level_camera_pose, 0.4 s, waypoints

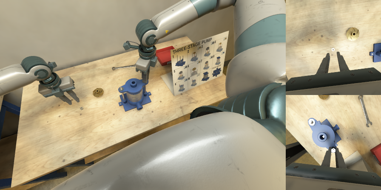R 16 507 394, 0 100 0, 39 0 92, 16. L -384 581 299, 0 100 0, 93 0 38, 30. Base. Head -28 60. Camera 688, 0 86 50, 100 0 0
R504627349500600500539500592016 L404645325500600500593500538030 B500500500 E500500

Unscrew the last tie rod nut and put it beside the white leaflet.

R504627349500600500500500600000
